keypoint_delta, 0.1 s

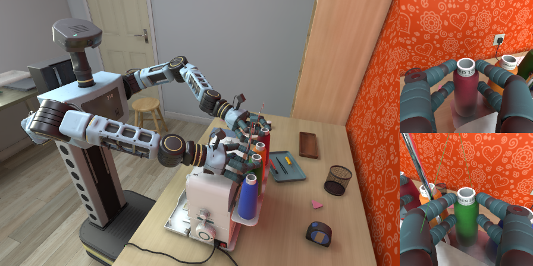R 130 420 481, 96 27 4, 5 0 -100, 26, tips 19 -21 130, 19 21 131, -19 23 131, -19 -22 131. L 190 418 620, 74 26 -62, -65 0 -76, 23, tips 19 19 130, 19 -20 131, -19 -25 131, -19 24 131. Base. Camera 743, -1 55 84, 100 3 0

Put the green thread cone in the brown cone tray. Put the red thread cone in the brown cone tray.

R500473500500501485499501515t500515495i500476490m500476490r500524490 L499473500510499512491499489t500485494i500524490m500526490r500474490 B500500500
